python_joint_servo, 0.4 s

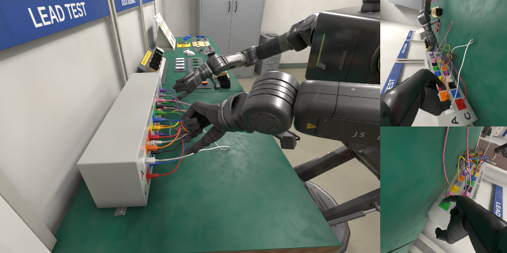R joints 48 49 -52 107 22 -37 -44, 619 -213 62, 90 -29 -34, 24 95 -18, 39, tips 15 21 124, 29 109 122, 6 40 64, -10 37 59, -22 37 55. L joints 111 67 -109 102 117 -33 -85, 564 264 139, 67 0 -74, 1 100 0, 14, tips 15 -26 124, 15 -68 125, 6 -44 74, -10 -40 66, -21 -39 60. Torso joints 222. Base. Camera 572 622 431, -2 -83 -56, -100 4 -2
right.servo_j([0.835, 0.853, -0.900, 1.870, 0.383, -0.652, -0.763])
right.gripper.move(0.039)
right.move_thumb(0.015, 0.021, 0.124)
right.move_index(0.029, 0.109, 0.122)
right.move_middle(0.006, 0.040, 0.064)
right.move_ring(-0.010, 0.037, 0.059)
right.move_little(-0.022, 0.037, 0.055)
left.servo_j([1.933, 1.173, -1.896, 1.776, 2.046, -0.583, -1.484])
left.gripper.move(0.014)
left.move_thumb(0.015, -0.026, 0.124)
left.move_index(0.015, -0.068, 0.125)
left.move_middle(0.006, -0.044, 0.074)
left.move_ring(-0.010, -0.040, 0.066)
left.move_little(-0.021, -0.039, 0.060)
torso.move(0.222)
base.move(0.000, 0.000, 0.000)

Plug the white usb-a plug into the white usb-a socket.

right.servo_j([0.853, 0.832, -0.910, 1.832, 0.391, -0.640, -0.778])
right.move_thumb(0.015, 0.022, 0.124)
right.move_index(0.029, 0.110, 0.121)
right.move_middle(0.005, 0.041, 0.064)
right.move_ring(-0.010, 0.038, 0.059)
right.move_little(-0.021, 0.037, 0.055)
left.gripper.move(0.015)
left.move_index(0.015, -0.067, 0.125)
